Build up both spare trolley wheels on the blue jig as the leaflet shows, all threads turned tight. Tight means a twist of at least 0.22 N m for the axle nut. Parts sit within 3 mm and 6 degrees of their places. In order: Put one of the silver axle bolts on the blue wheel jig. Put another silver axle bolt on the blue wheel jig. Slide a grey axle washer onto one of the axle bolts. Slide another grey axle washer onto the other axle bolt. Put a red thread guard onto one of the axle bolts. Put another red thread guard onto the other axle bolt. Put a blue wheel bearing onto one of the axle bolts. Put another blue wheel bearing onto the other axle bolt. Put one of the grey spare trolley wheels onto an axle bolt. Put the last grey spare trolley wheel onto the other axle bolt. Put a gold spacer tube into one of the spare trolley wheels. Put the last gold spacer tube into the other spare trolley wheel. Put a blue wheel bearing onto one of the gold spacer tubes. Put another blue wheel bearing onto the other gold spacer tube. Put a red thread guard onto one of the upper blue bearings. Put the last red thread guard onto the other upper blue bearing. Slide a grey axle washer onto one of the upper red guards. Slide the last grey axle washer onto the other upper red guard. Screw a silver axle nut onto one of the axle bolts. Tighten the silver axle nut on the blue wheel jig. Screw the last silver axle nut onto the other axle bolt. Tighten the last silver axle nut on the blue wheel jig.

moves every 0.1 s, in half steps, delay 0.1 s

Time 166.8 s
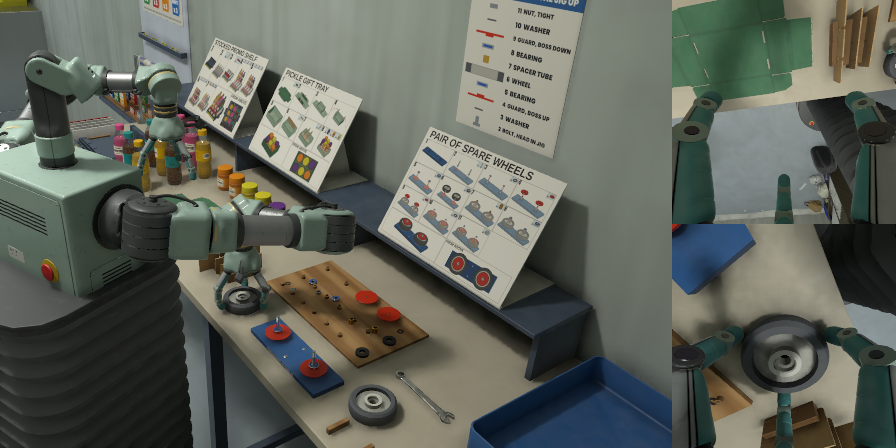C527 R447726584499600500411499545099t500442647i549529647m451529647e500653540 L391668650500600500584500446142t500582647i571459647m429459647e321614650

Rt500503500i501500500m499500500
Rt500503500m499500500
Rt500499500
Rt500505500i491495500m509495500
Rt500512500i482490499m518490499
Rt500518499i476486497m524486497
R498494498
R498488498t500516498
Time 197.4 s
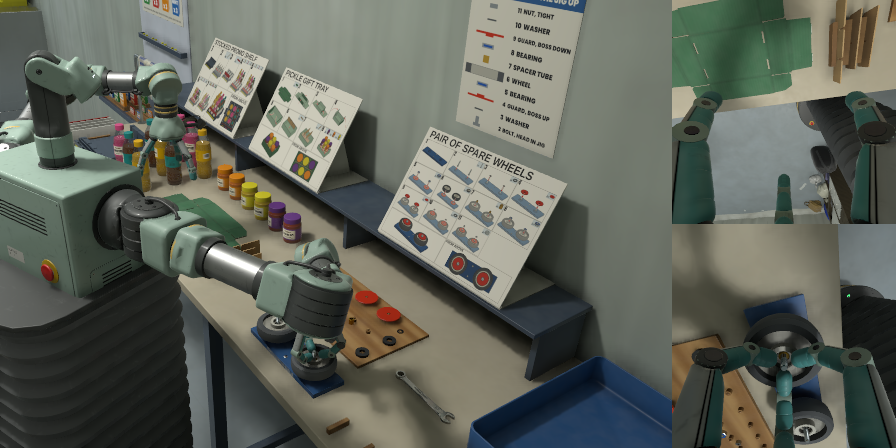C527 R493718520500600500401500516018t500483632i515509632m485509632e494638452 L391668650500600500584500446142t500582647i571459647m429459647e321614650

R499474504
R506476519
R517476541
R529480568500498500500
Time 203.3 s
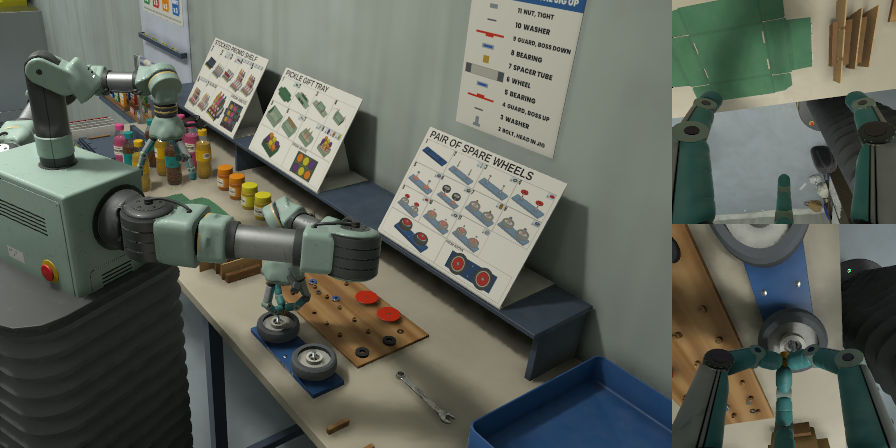C527 R473711551500600500401500515007t500489632i510506632m490506632e508638492 L391668650500600500584500446142t500582647i571459647m429459647e321614650

hold
R494498497
hold
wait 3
R498500500
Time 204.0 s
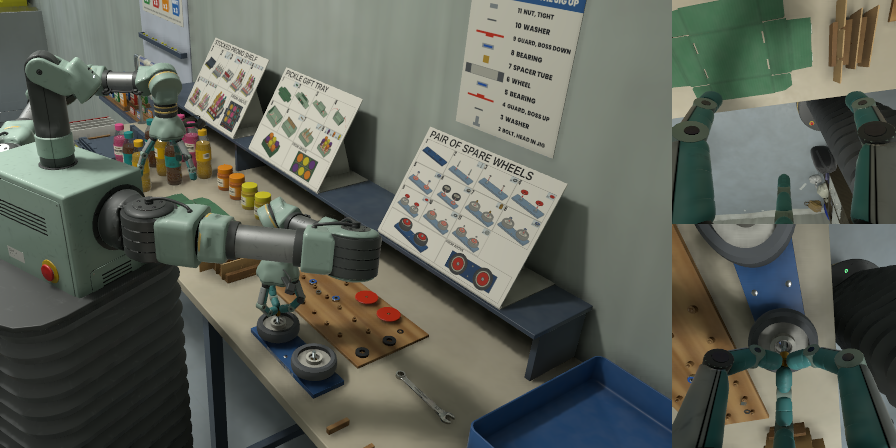C527 R472712550500600500401500515007t500489632i510506632m490506632e508638492 L391668650500600500584500446142t500582647i571459647m429459647e321614650

R498504500
R498506498
R498504498
R498504498
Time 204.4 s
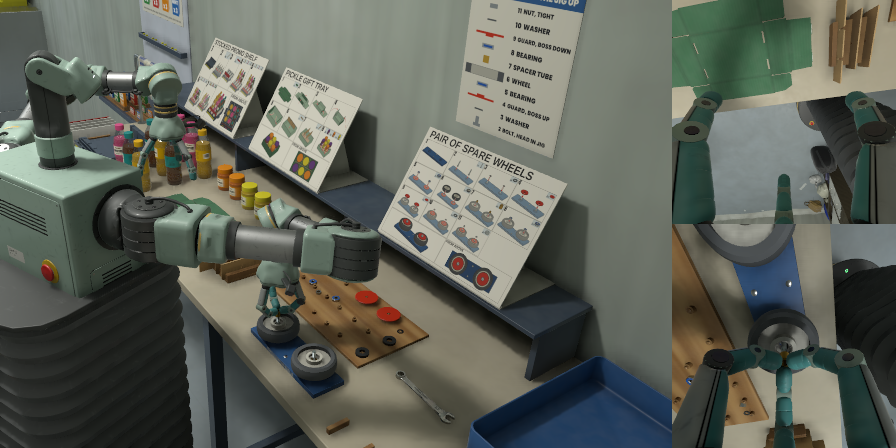C527 R472713550500600500401500515007t500489632i510506632m490506632e509639493 L391668650500600500584500446142t500582647i571459647m429459647e321614650

R498506500
R498508500
R498510500
R498510498
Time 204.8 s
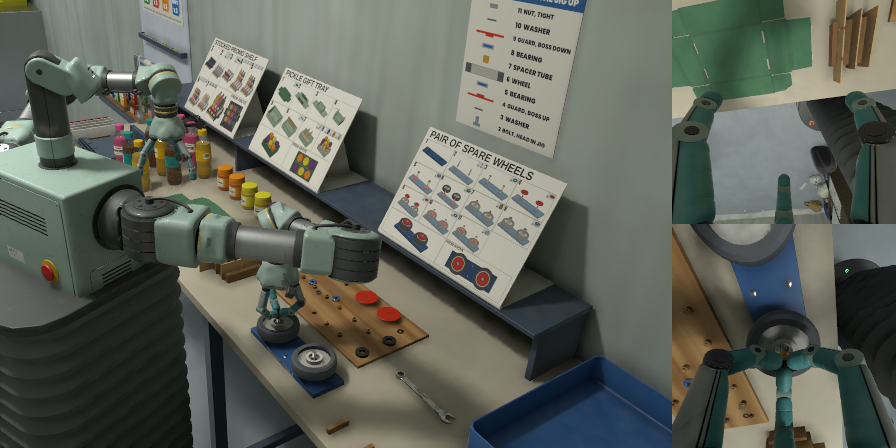C527 R472714550500600500401500515007t500489632i510506632m490506632e508640493 L391668650500600500584500446142t500582647i571459647m429459647e321614650

R498510498
R498510498
R498512500
R498512500
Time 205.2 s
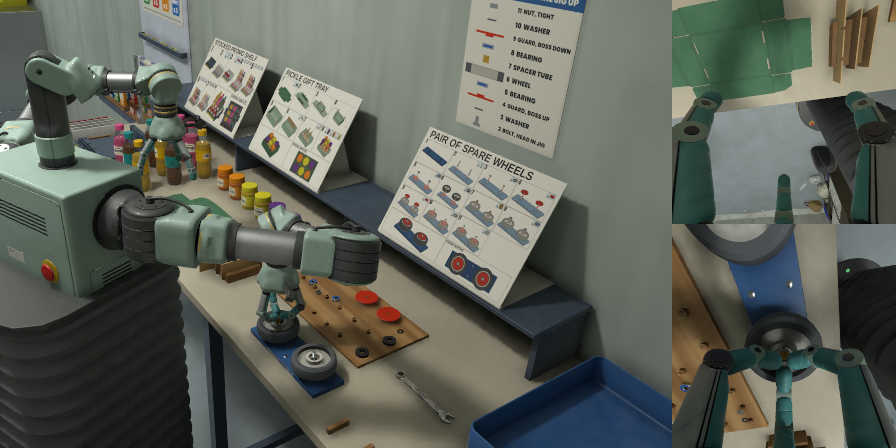C527 R472717550500600500401500515007t500489632i510506632m490506632e508641493 L391668650500600500584500446142t500582647i571459647m429459647e321614650

R498510500
hold
R498502498
hold
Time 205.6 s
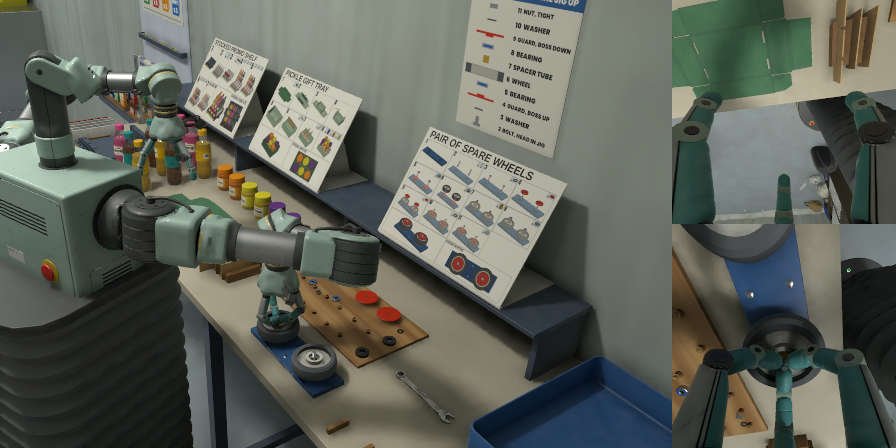C527 R472719550500600500401500515007t500489632i510506632m490506632e508642493 L391668650500600500584500446142t500582647i571459647m429459647e321614650

hold
hold
Rt500503498i495497497m504497497
Rt500501499i498499499m502499499
Rt500499500i501500500m499500500
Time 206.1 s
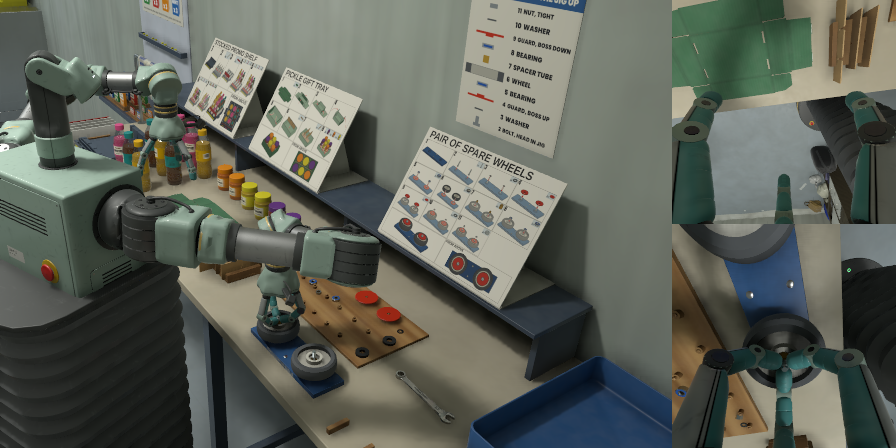C527 R472719550500600500401500515007t500489632i510506632m490506632e508642493 L391668650500600500584500446142t500582647i571459647m429459647e321614650

Rt500498500i502501500m498501500
Rt500496500i504502500m497502500
Rt500493500i506504500m494504500
Rt500492500i506504500m493504500
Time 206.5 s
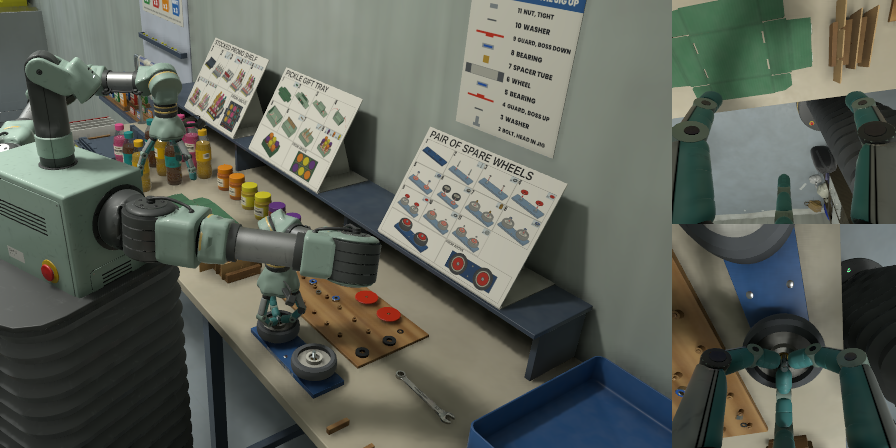C527 R472719550500600500401500515013t500486632i513507632m488507632e508642493 L391668650500600500584500446142t500582647i571459647m429459647e321614650

hold
hold
hold
R496496499
R496484499t500500501
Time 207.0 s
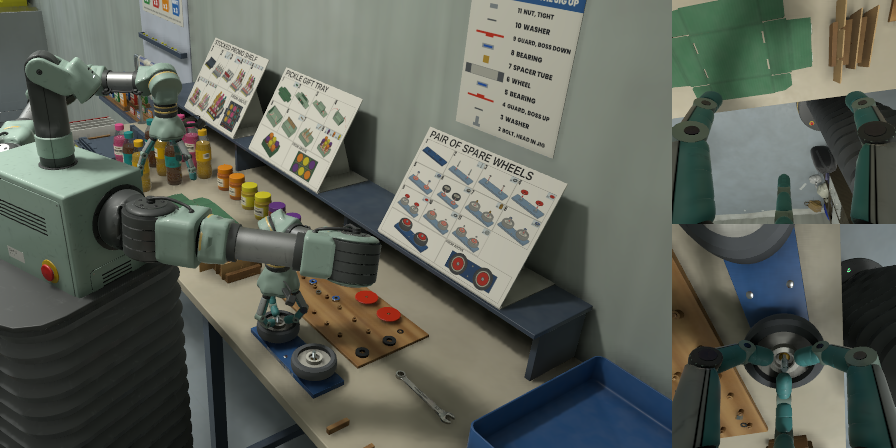C527 R472719550500600500401500515026t500479632i518511632m482510632e508642493 L391668650500600500584500446142t500582647i571459647m429459647e321614650

R498472500
R498470500
R500474502
R504476519
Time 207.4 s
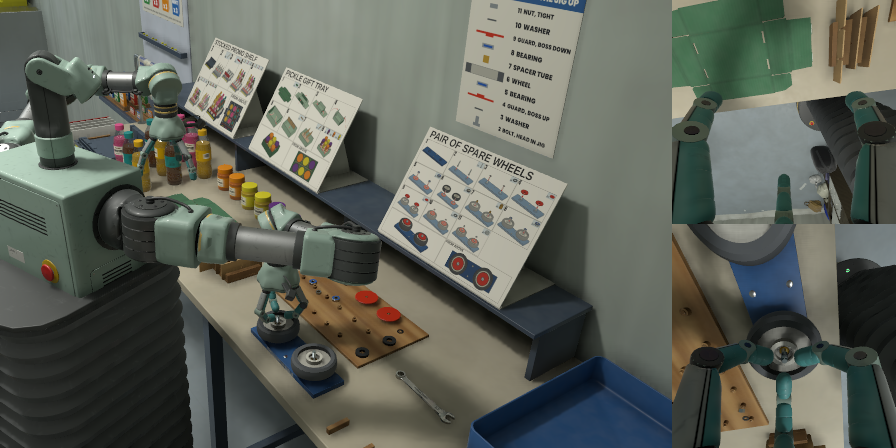C527 R472715550500600500401500515026t500479633i518511632m482510632e508640493 L391668650500600500584500446142t500582647i571459647m429459647e321614650

R511476542
R521482573
R528488594e503488581
R532494607e500490591
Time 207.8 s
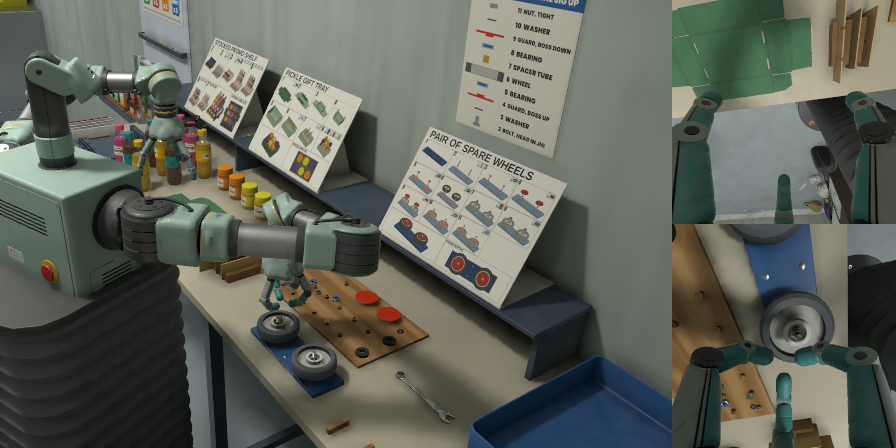C527 R475712559500600500401500515026t500479633i518511632m482510632e509639498 L391667650500600500584500446142t500582647i571459647m429459647e321614650

R532496609e496490592
R532498609
R532496607
R532496607
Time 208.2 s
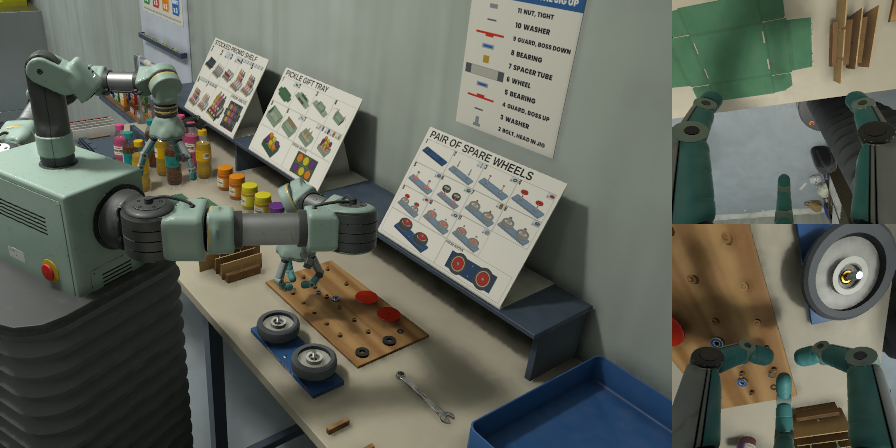C527 R481711579500600499401500515026t500479633i518511632m482510632e508637514 L391668650500600500584500446142t500582647i571459647m429459647e321614650

R532500607
R531510605
R529524599
R522538578
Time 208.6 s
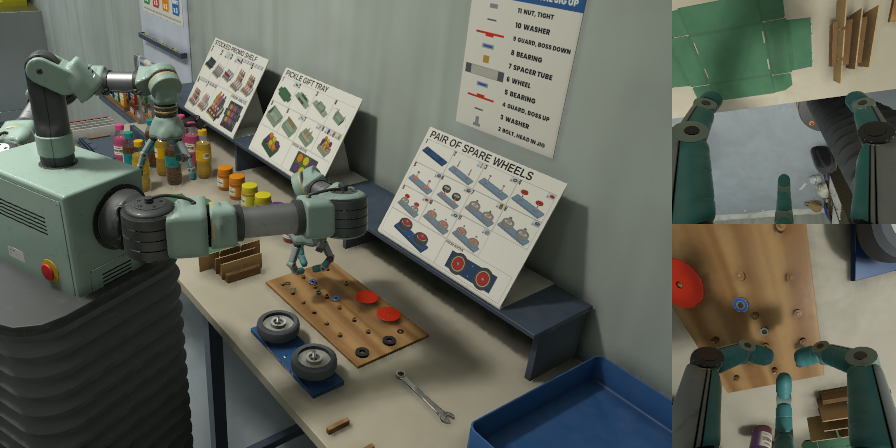C527 R488713601499600499401499515026t500479633i518511632m482510632e504639534 L391668650500600500584500446142t500582647i571459647m429459647e321614650

R515546554
R508544529
R506532515502502498500
R501516506
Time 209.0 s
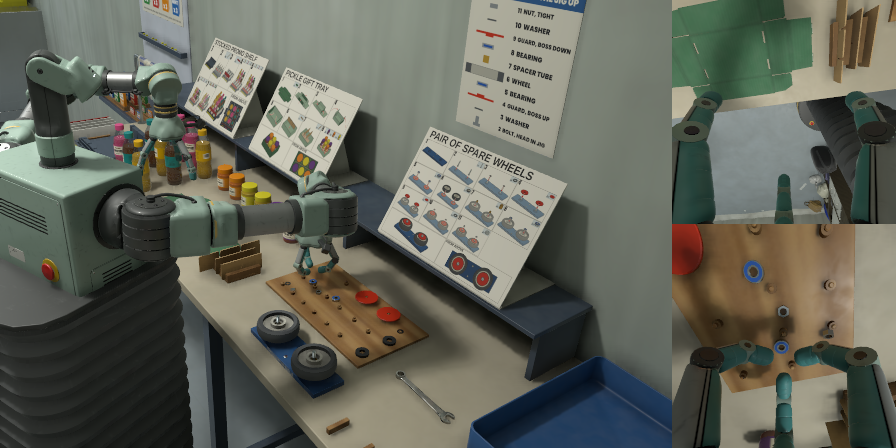C527 R490721609499600499401500515026t500479633i518511632m482510632e501643541 L391668651500600500584500446142t500582647i571459647m429459647e321614650

hold
hold
hold
R500506498
R501514496
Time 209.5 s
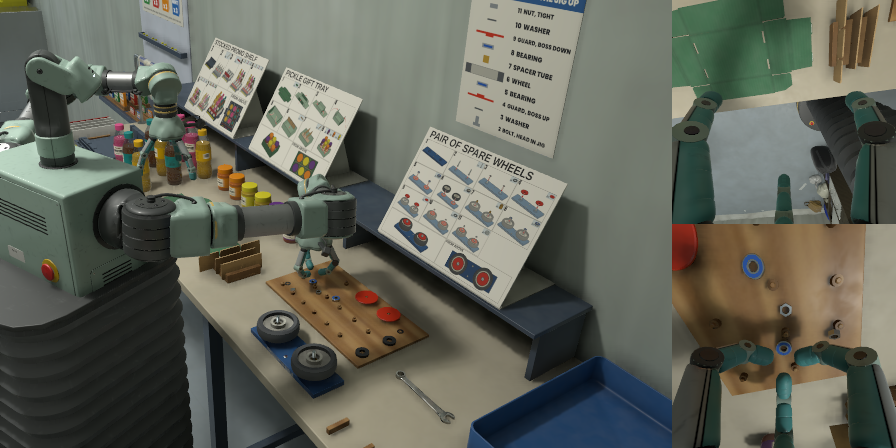C527 R490722610500600500401500515026t500479633i518511632m482510632e500645542 L391668650500600500584500446142t500582647i571459647m429459647e321614650

R500520498
R498520498
R498520500
R498518498
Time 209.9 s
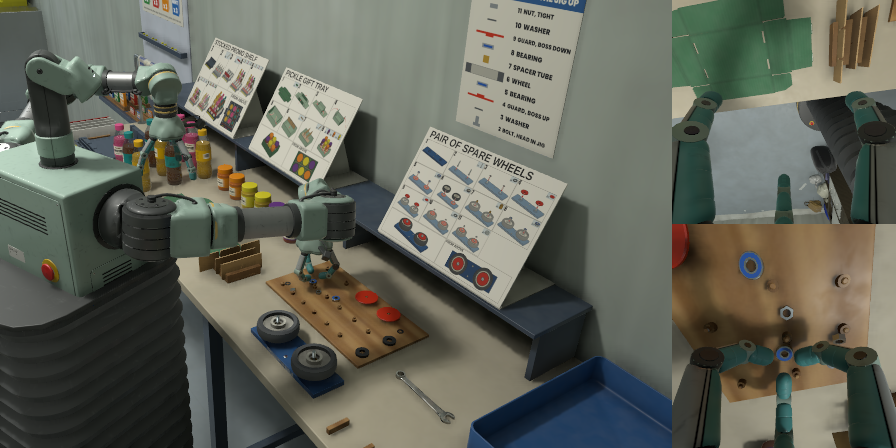C527 R491726610500600500401500516026t500479633i518511632m482510632e500647542 L391668650500600500584500446142t500582647i571459647m429459647e321614650

R498514498
R498508498
hold
hold
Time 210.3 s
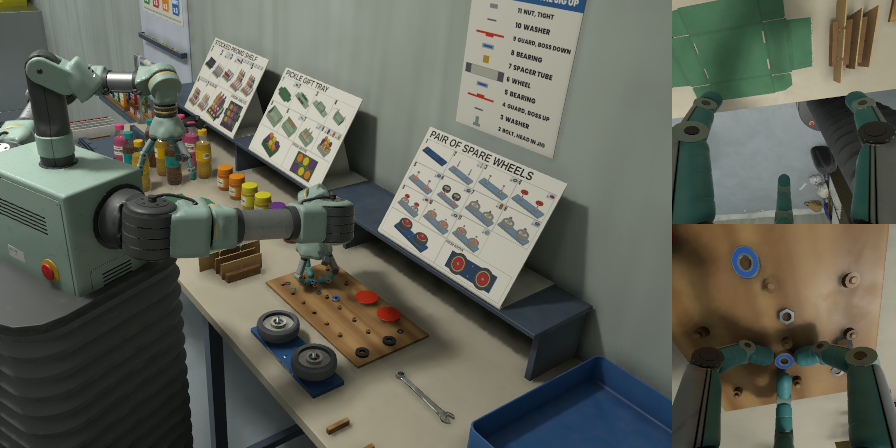C527 R490729610500600500401500516026t500479633i518511632m482510632e499649542 L391668650500600500584500446142t500582647i571459647m429459647e321614650

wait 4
R499498496
hold
hold
hold
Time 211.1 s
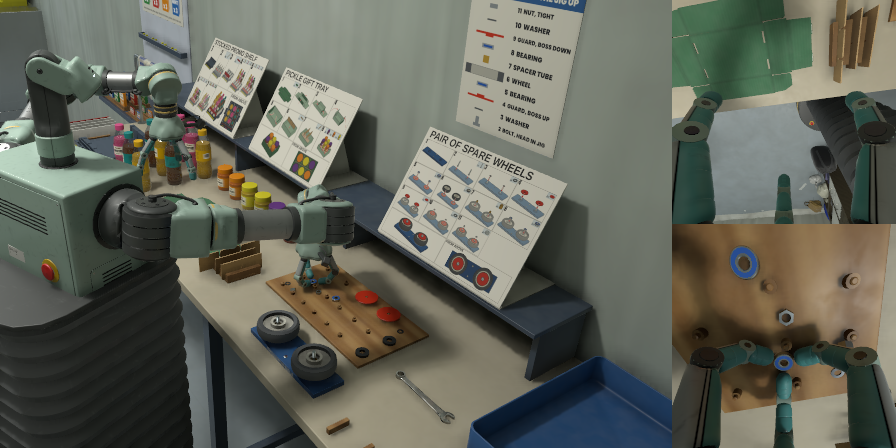C527 R490729609500600500401500516026t500479633i518511632m482510632e499649542 L391668650500600500584500446142t500582647i571459647m429459647e321614650

Rt500504500i497498501m503498501
Rt500505500m504498501
Rt500505499i496497500m504498500
Rt500504500i495497500m505497500
Rt500504500i495497500m505497500
Rt500500499i498499498m502499498
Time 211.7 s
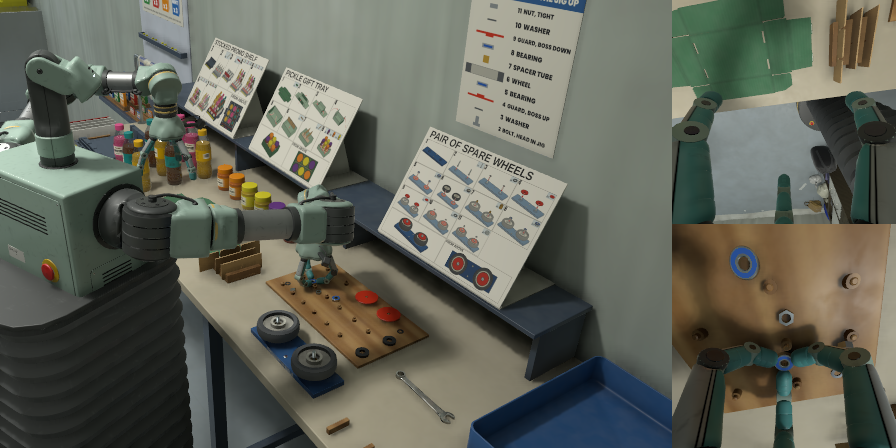C527 R490729609500600500401500516017t500484633i515508633m485509633e499649542 L391668650500600500584500446142t500582647i571459647m429459647e321614650

Rt500502497i495497495m505497495
hold
R500498498
R500490498t500503498
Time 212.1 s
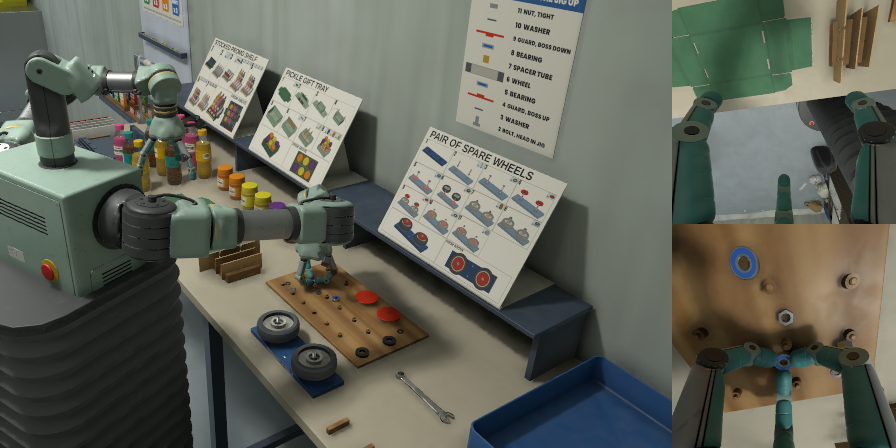C527 R490729609500600500401500516016t500484632i514508632m486508632e499649542 L391668650500600500584500446142t500582647i571459647m429459647e321614650

R500482498t500504498i494497497m506497497
R498470498i493497496m507497496
R498460498t500505497i493496495m507496495
R497446496
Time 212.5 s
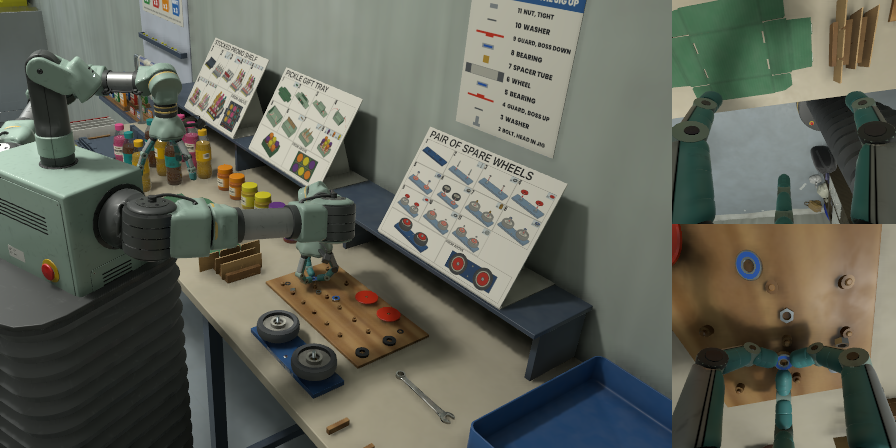C527 R491726609500600500401500515016t500484632i514508632m486508632e500647542 L391668650500600500584500446142t500582647i571459647m429459647e321614650

R495438489t500506496i492495494m509496494
R487434462
R479442431
R470462403
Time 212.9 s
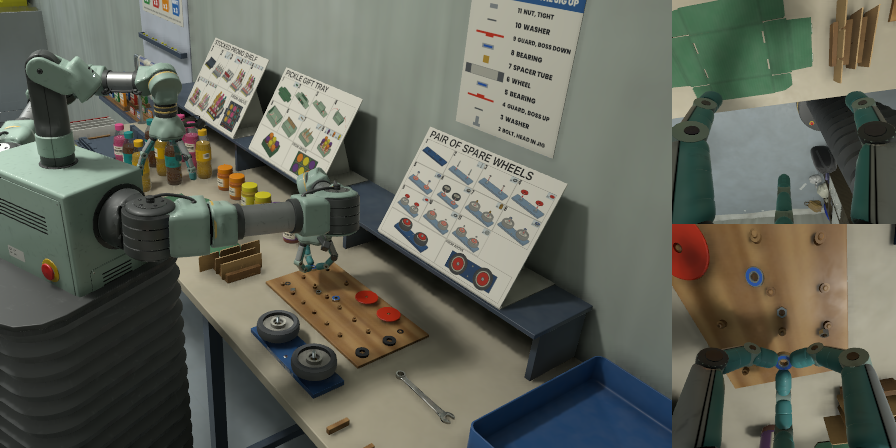C527 R489716606500600500401500515016t500484632i514508632m486508632e501641539 L391668651500600500584500446142t500582647i571459647m429459647e321614650

R466482389
R463498382
R461500382e520500412
R461500382e516496411
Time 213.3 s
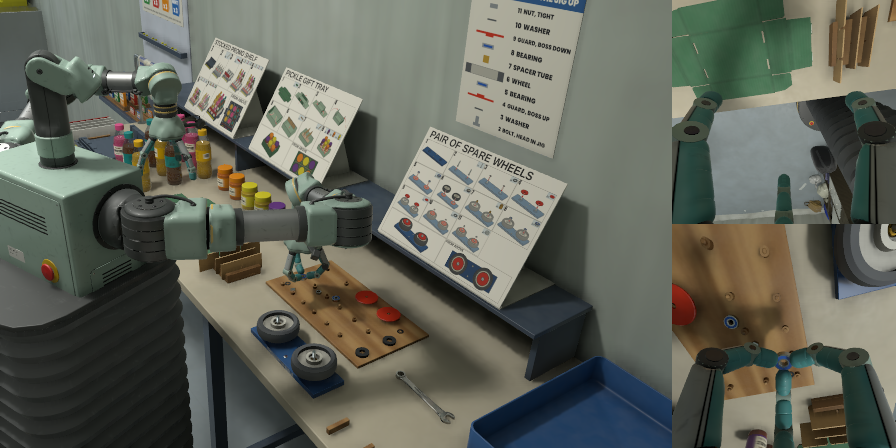C527 R483713586500600501401500516016t500484632i514508632m486508632e507639523 L391667650500600500584500446142t500582647i571459647m429459647e321614650

R461500384
R463498384
R464500388
R468498403
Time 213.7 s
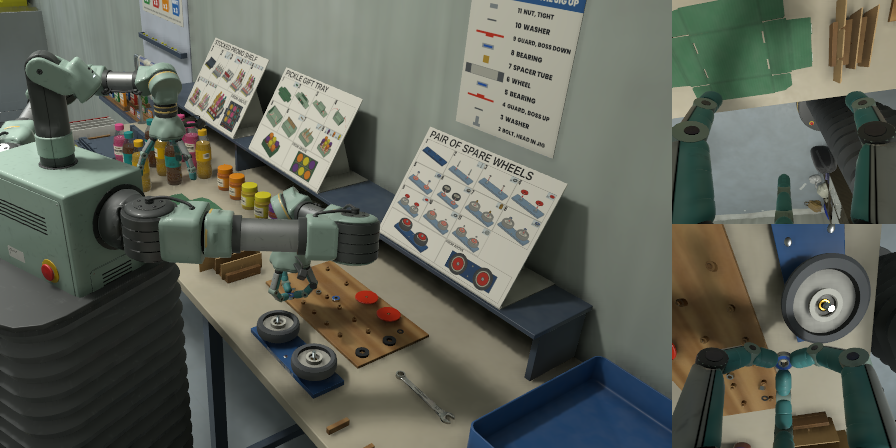C527 R477713565500600501401500516016t500484632i514508632m486508632e509639506 L391668650500600500584500446142t500582647i571459647m429459647e321614650

R474498422
R481498445
R487498462
R492498481
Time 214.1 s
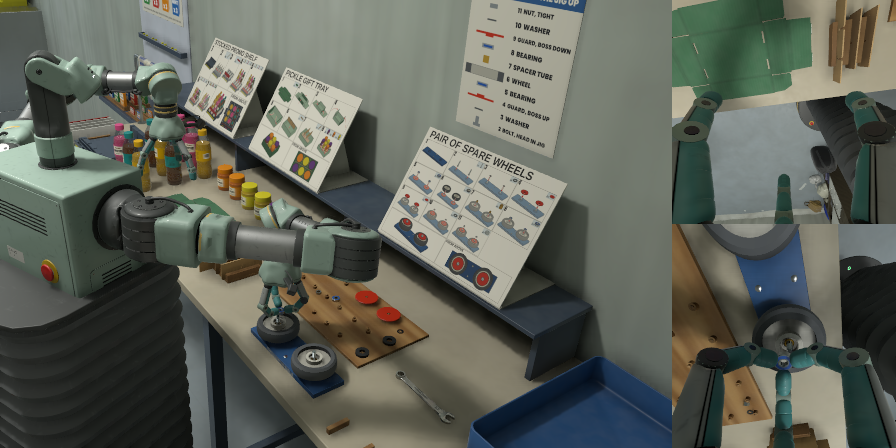C527 R472713552500600500401500515016t500484632i514508632m486508632e509639494 L391667650500600500584500446142t500582647i571459647m429459647e321614650

R495498491
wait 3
R498498500
R496500501
R496504501
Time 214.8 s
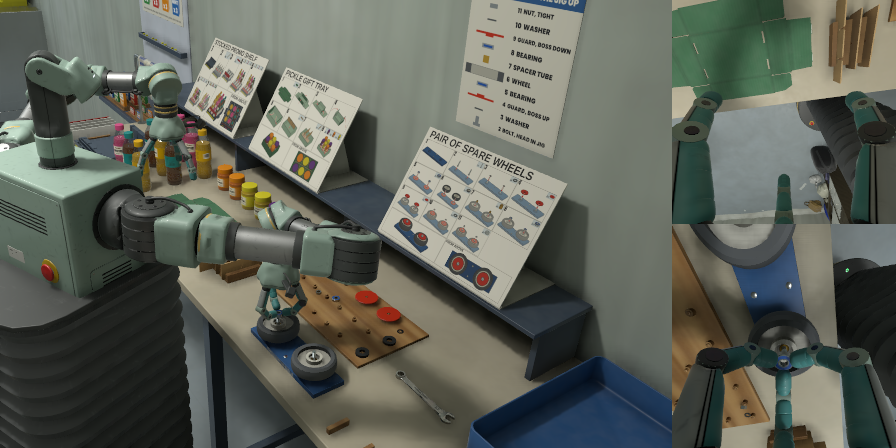C527 R472713550500600500401500516016t500484632i514508632m486508632e508640492 L391668650500600500584500446142t500582647i571459647m429459647e321614650

R496504501i493494495
R498504500
R498504500
R498506498
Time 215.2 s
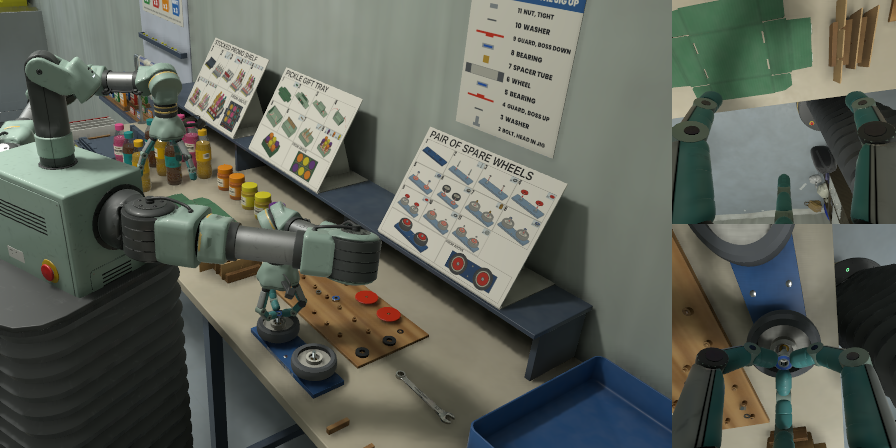C527 R472714550500600500401500516016t500484632i514508632m486508632e508640492 L391668650500600500584500446142t500582647i571459647m429459647e321614650

R496508499
R496508499
R498510500
R498510500
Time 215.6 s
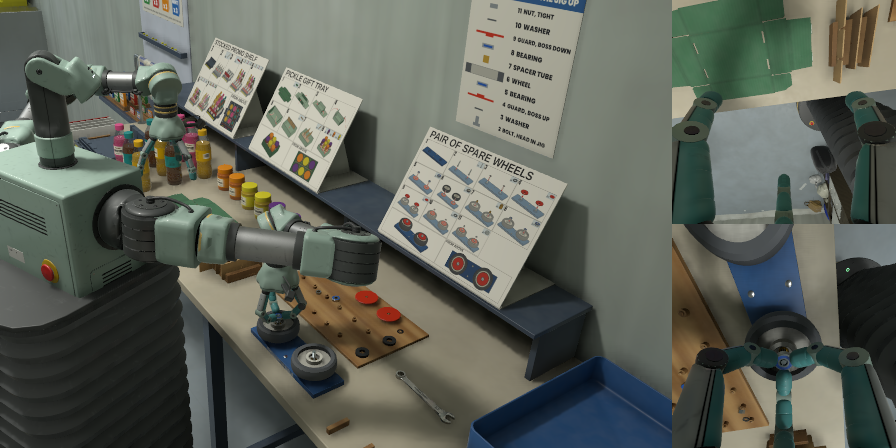C527 R472716550500600500401500516016t500484632i514507632m486508632e508641493 L391668650500600500584500446142t500582647i571459647m429459647e321614650

R498510498502500500500
R498506498
R498504498
R498502500
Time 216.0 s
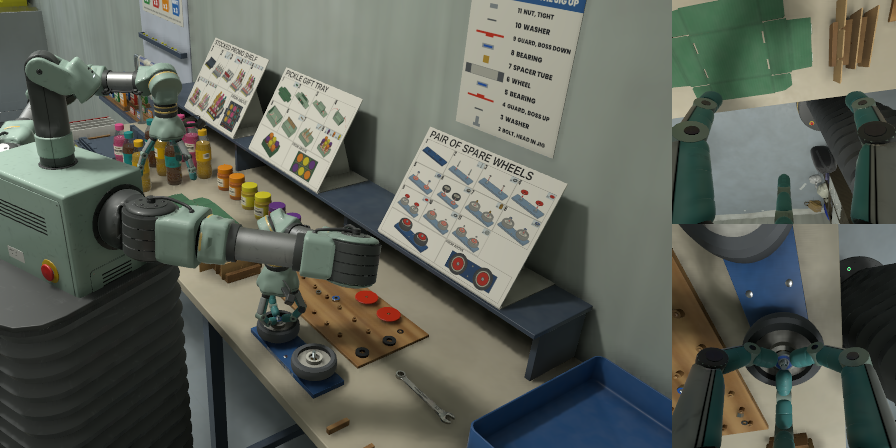C527 R472718550500600501401500515016t500484632i514507632m486508632e508642492 L391668650500600500584500446142t500582647i571459647m429459647e321614650

hold
hold
hold
Rt500505497i494496496m506496496
Rt500502499i498499499m502499499
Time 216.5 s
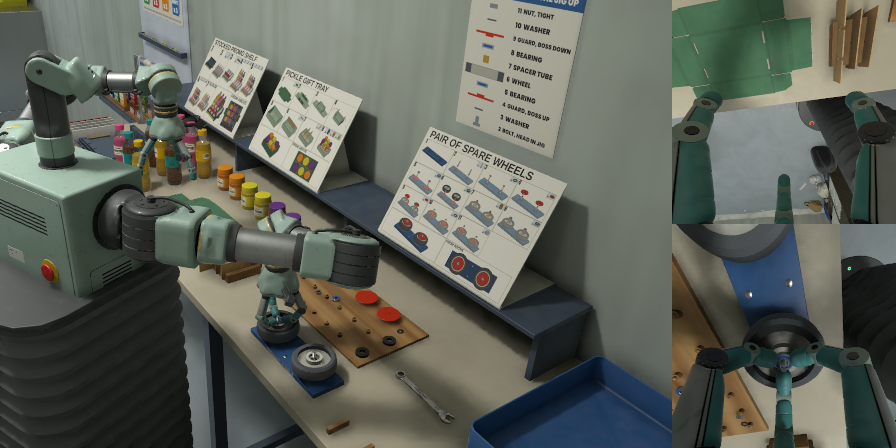C527 R472719550500600501401500516016t500484632i514507632m486508632e508642493 L391668650500600500584500446142t500582647i571459647m429459647e321614650

Rt500499500i501500500m499500500
Rt500498500i502501500m498501500
Rt500496500i504502500m497502500
Rt500496500i504503500m496503500
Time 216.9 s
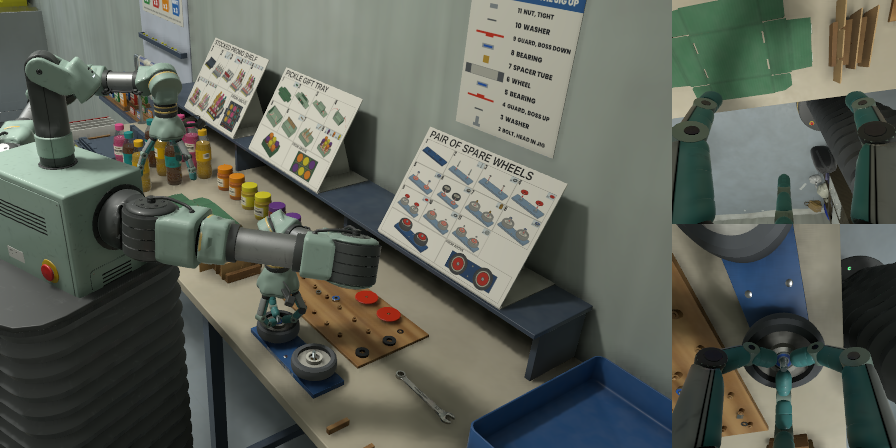C527 R472719550500600501401500515018t500482632i515508632m485508632e508642493 L391668650500600500584500446142t500582647i571459647m429459647e321614650

hold
hold
R498494500
R498484500
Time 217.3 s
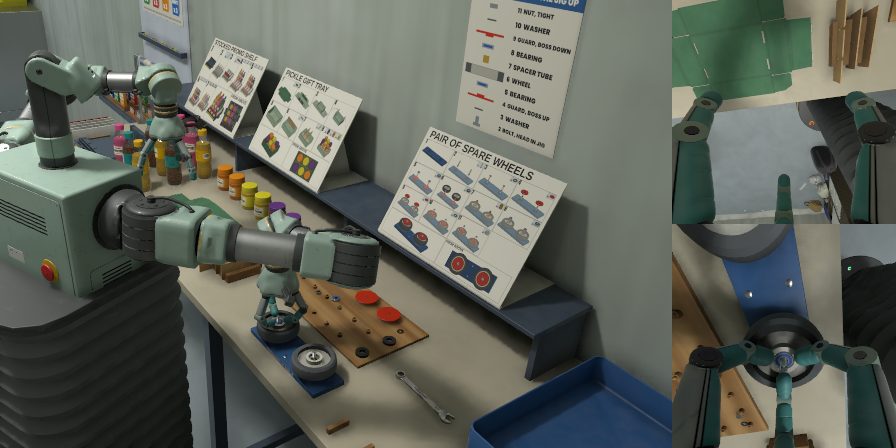C527 R472719550500600501401500516026t500479632i518510632m482511632e508642493 L391668650500600500584500446142t500582647i571459647m429459647e321614650

R498472498
R498470498
R500474500e501480504
R512476516500502500500e502480512
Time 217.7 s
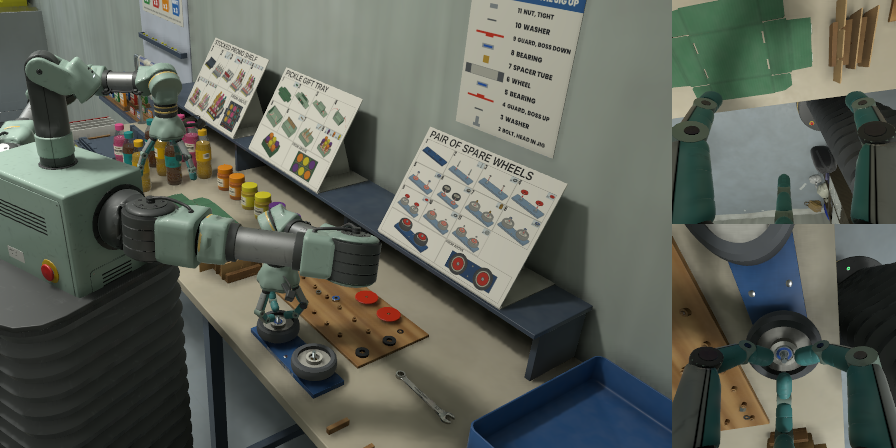C527 R472715550500600501401500516026t500479632i519510632m482511632e508641492 L391668650500600500584500446142t500582647i571459647m429459647e321614650

R528476536500504500500e503482525
R546482561500506500500
R563490577500506500500
R571494586500506500500
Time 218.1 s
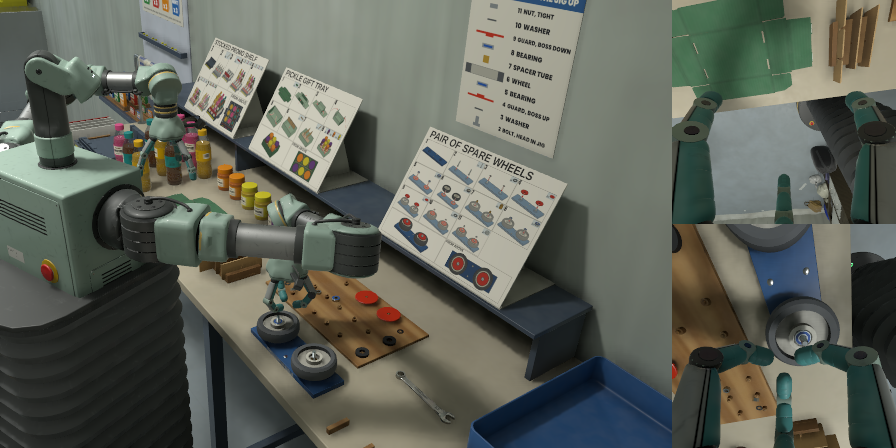C527 R479712560500600501402499519026t500479632i519510632m482511632e509638497 L391668650500600500584500446142t500582647i571459647m429459647e321614650

R573496588500506500500
R573496588500506498500
R573500588500506498500
R571510586500506498500
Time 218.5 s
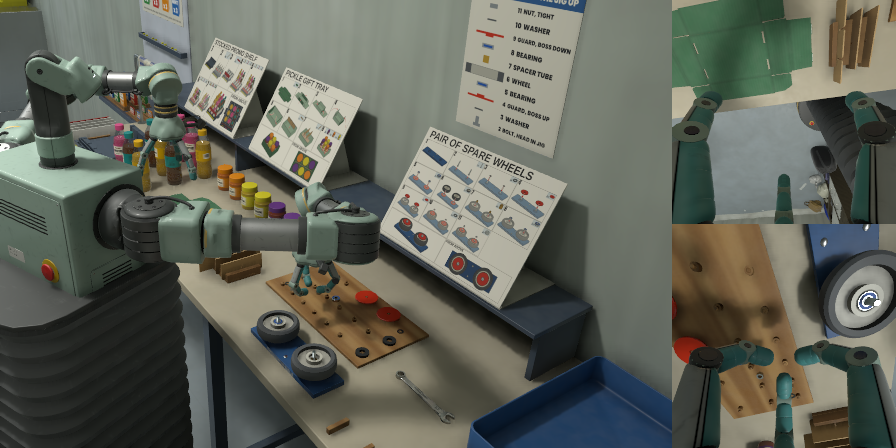C527 R492711574499600500402499522026t500479632i519510632m482511632e509637505 L391668650500600500584500446142t500582647i571459647m429459647e321614650

R566524581500508500500
R552538563500508498500
R536546545502506498500
R521544525502506498500
